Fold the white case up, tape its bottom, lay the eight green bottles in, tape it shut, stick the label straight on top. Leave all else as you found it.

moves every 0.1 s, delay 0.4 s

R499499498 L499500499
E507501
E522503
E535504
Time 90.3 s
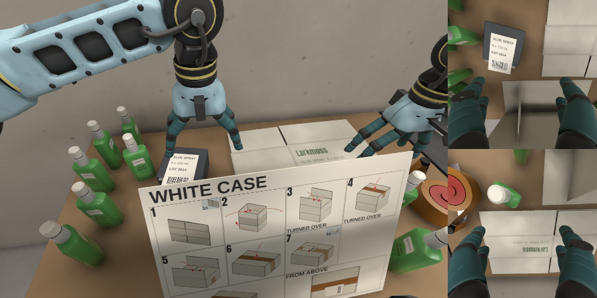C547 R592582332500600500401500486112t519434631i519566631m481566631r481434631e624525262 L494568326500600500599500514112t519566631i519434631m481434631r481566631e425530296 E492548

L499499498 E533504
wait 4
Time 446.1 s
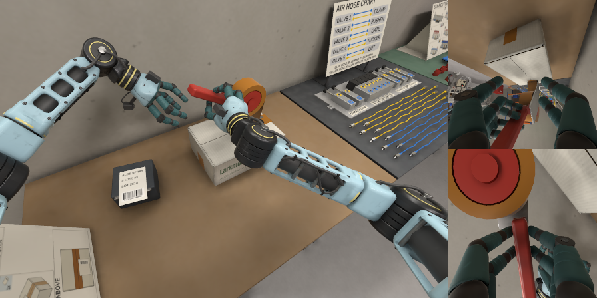C548 R499579373466515593443576467016t518482630i519514630m481518630r481486629e587587293 L468587374570571506491500600055t518535632i519464632m481464632r481534631e408562298 E500549

R464501477500500501500t501520491i498476487m498469482r498523488 Lt500496500i500505500m500505500r500496500
R461501476i498477487m498469482r498523488 Lt500498499i500504499m500503499r500497499
R458502474i498477487m498469482r498523488 Lt500493497i500512496m500511496r500489496
R457501473499499501500i498477487m498469482r498523488 Lt500498499i500503499m500503499r500498499
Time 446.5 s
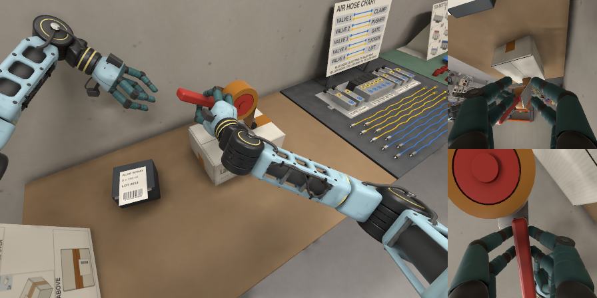C548 R491579369466515593444576467016t518482630i519514630m481518630r481486629e579590295 L450578375571571506491500600022t518518631i519480631m481481631r481519631e406556297 E500549

R457502473i498477488m498469483r498523488 Lt500495499i500507498m500507498r500494498
R458501474500499501500i498477488m498469483r498523488 Lt500504502i500496502m500496502r500505502
R460501475500500501500i498477487m498469482r498523488 Lt500500501i500502500m500502500r500499500
R463501476i498477487m498469482r498523488 Lt500503501i500496502m500496502r500503502
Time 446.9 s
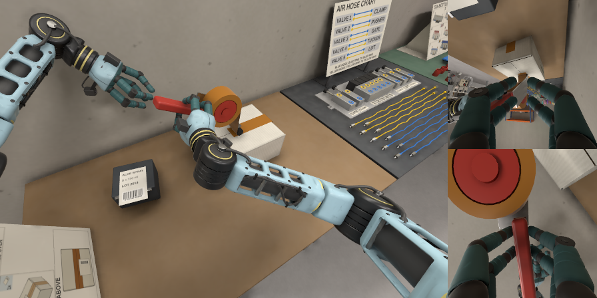C548 R477580360466514593445577468016t518482630i519514630m481518630r481486629e567592295 L450578375570571506491500600009t518513629i519488629m481488629r481512629e406556297 E500549

R468501479i498477487m498469482r498523488
R473501482i498477487m498469482r498523488
R480500486i498477487m498469482r498523488 Lr500501501
R482500487501499500500i498477488m498469482r498523488
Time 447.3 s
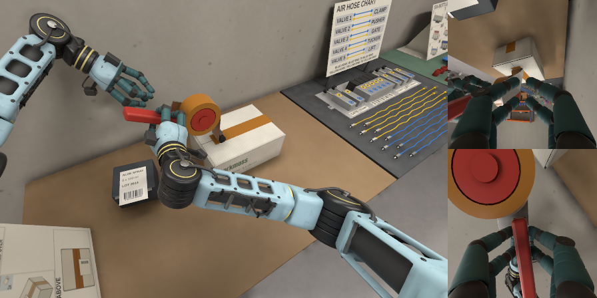C548 R462581352466514593446578469016t518482630i519514630m481518630r481486629e553592294 L450578375570571506491500600009t518513631i519488630m481488630r481513629e406556297 E500549

R480498487502500497500i498477488m498468482r498523488
R481500487503500496500i498477488m498469482r498523488
R486506490502500497500i498475487m498469483r498524488
R499507497t500516493i498471485m498472484r498528486
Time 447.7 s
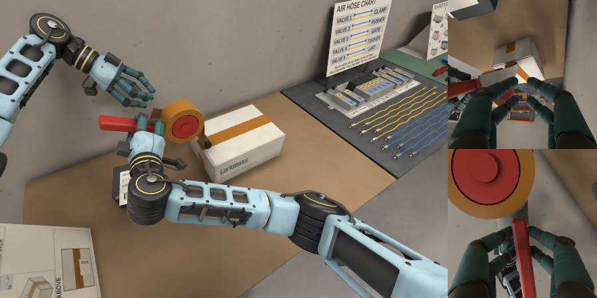C548 R453581346466514593447579469016t518482630i519514630m481518630r481486629e545591293 L450578375570571506491500600013t518515631i519485631m481486631r481515631e406556297 E500549

R513502505501499498500i498471485m498472484r498528486
R523493510i498471485m498471484r498528486
R525485512502500498500i498471485m498472484r498528486
R519485509i498471485m498472484r498528486
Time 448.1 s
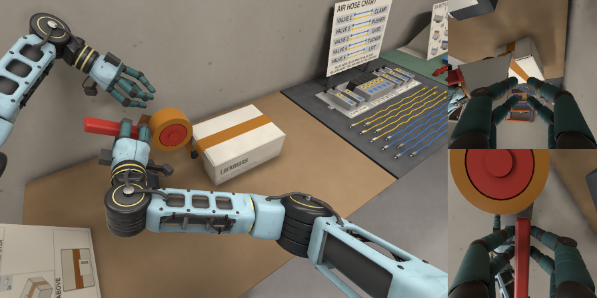C548 R447582343467513594450582471016t520485629i519517630m481515629r481484630e541591291 L450578375570571506491500600013t518515631i519485631m481486631r481515631e407556297 E500549

R511490505i498471485m498472484r498528485
R505499502501500498500i498470485m498473484r498529484
R503506500i498470485m498474485r498530485
R503511500i498470485m498474485r498530484
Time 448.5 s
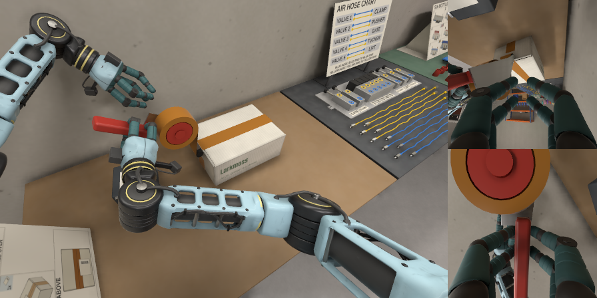C548 R453580346466513593451582471016t520486629i519518630m481514629r481482630e546591293 L450578375570571506491500600013t518515631i519485631m481486631r481515631e406556297 E500549

R503513499i498470485m498474485r498530484
R503514499i498470485m498474485r498530484
R502515499i498470485m499474485r498530484
R502515500i499470485m499474485r499530484
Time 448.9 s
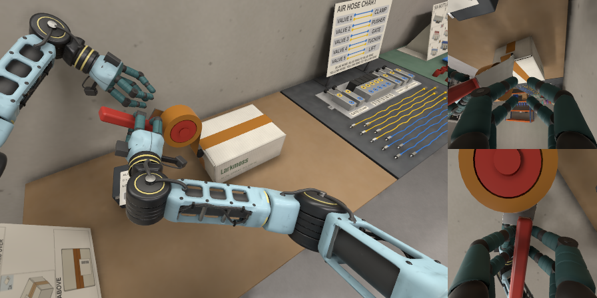C548 R455580347466513593450582471016t520486629i519518630m481514629r481482631e548591293 L450578375570571506491500600013t518515631i519485631m481486631r481515631e407556297 E500549

R502513500t499514494i499470485m499474485r499530484
R503510500i499470485m499474485r499530484
Ri499470485m499474485r499530484
R494506494501500498500i499470485m499474485r499530484
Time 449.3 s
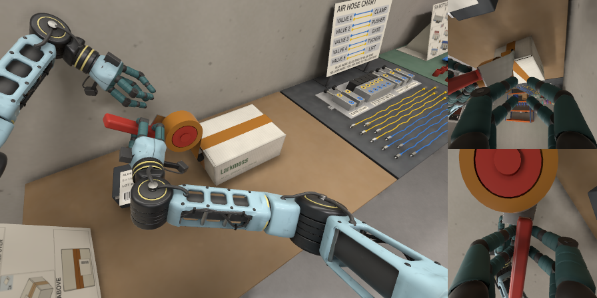C548 R455586347466513593450581471016t520486629i519518630m481514629r481482631e549593292 L450578375570571506491500600013t518515631i519485631m481486631r481515631e406556297 E500549

R479511486500500500500i499470485m499475486r499531484
R475498483498500504500i499470485m499474485r499531483
R486466490494500510500t499516493i499470485m499474485r499531483
R500451497493500512500
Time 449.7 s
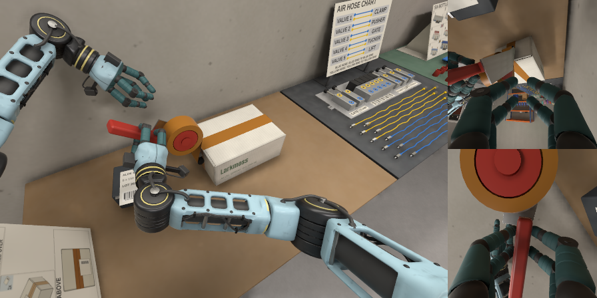C548 R455589347467513593450581470016t520486629i519518630m481514629r481482631e549594292 L450578375570571506491500600013t518515631i519485631m481486631r481515631e406556297 E500549

R507461501
R506482500 L503499498
hold
hold
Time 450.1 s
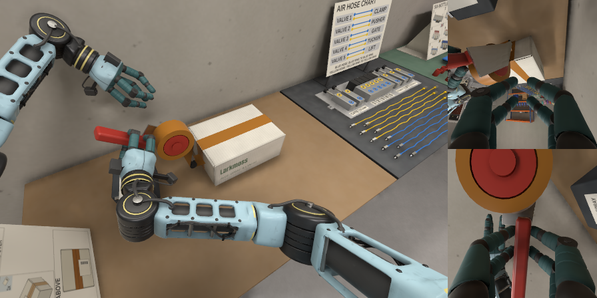C548 R448585343466515593444576467016t520485630i519517630m481514629r481483630e542593290 L450578375570571506491500600013t518515631i519485631m481486631r481515631e407556297 E500549

hold
hold
hold
R503500499 L503499498
